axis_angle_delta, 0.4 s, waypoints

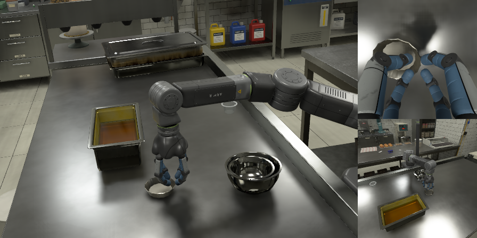R 653 -96 39, 0 0 -100, -60 80 0, 25, tips 0 -22 146, 19 0 145, 0 19 145, -20 0 145. Camera 775 889 684, -14 -90 -42, -98 18 -7

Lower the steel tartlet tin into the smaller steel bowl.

position: 0.0 0.0 -1.9; rotation: 0.83 -0.53 -0.19 0.1; gripper: 2.7; thumb: 0.0 0.1 0.0; index: 0.2 0.0 0.1; middle: 0.0 0.2 0.1; ring: -0.1 0.0 0.1
